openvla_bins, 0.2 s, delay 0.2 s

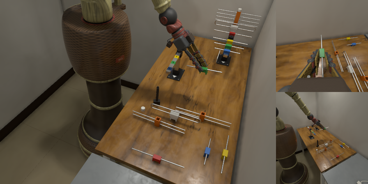R 299 -123 1055, 59 77 24, -51 59 -63, 19. Base. Camera 851, 0 -73 -68

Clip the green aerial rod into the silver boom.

99 108 150 128 122 125 17 128 128 128
